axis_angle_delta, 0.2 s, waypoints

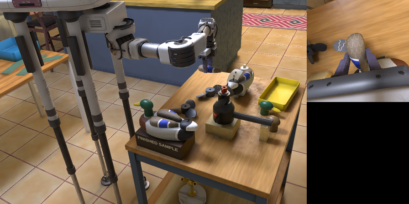R 594 193 957, 0 0 -100, 31 95 0, 41. Base. Camera 805 -1153 1635, -31 79 -53, 95 30 -11

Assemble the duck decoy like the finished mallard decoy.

position: 5.1 0.7 1.9; rotation: 0.00 0.00 -1.00 36.7; gripper: 3.1
base: 0.0 0.0 0.0
